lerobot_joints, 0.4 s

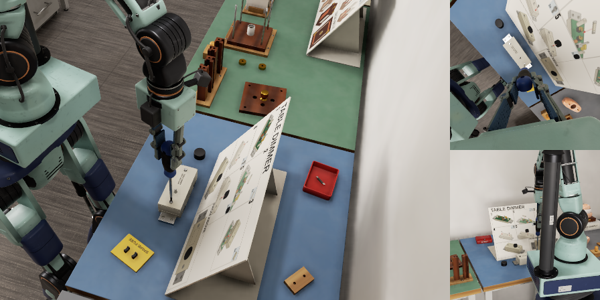R joints -53 11 -52 125 11 49 -86, 390 30 1072, 0 0 -100, 99 -16 0, 31. Torso joints 431. Base. Camera 710 -442 1750, -25 61 -76, 89 46 7
{"j1.pos": -53.2, "j2.pos": 10.9, "j3.pos": -52.4, "j4.pos": 124.6, "j5.pos": 11.0, "j6.pos": 49.4, "j7.pos": -86.5, "grip.pos": 22, "t1.pos": 431.0, "forward.pos": 0.0, "left.pos": 0.0, "turn_left.pos": 0.0}

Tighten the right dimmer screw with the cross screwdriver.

{"j1.pos": -53.5, "j2.pos": 12.7, "j3.pos": -53.3, "j4.pos": 125.3, "j5.pos": 13.5, "j6.pos": 48.1, "j7.pos": -77.8, "grip.pos": 0, "t1.pos": 430.9, "forward.pos": -0.1, "left.pos": -0.1, "turn_left.pos": 0.0}
